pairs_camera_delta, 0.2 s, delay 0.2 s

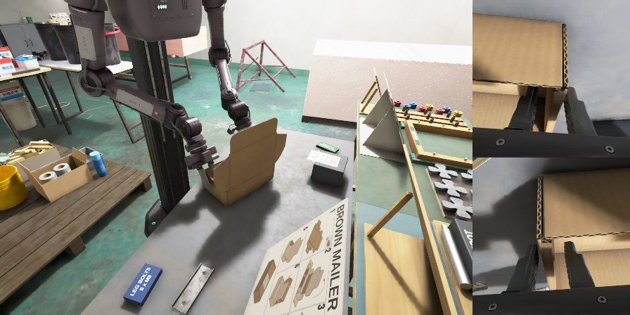R -86 89 855, 36 92 14, 74 -37 56, 28. L 82 6 981, 36 92 14, 75 -37 55, 28. Base. Camera 605, 0 -83 -56

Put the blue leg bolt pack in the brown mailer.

R: position x=-23 y=-58 z=-8 rotation rx=-0.3 ry=+0.1 rz=-0.1 | L: position x=-22 y=-58 z=-7 rotation rx=-0.1 ry=+0.0 rz=-0.2 | base forward=+0 left=+0 turn_left=+0.0
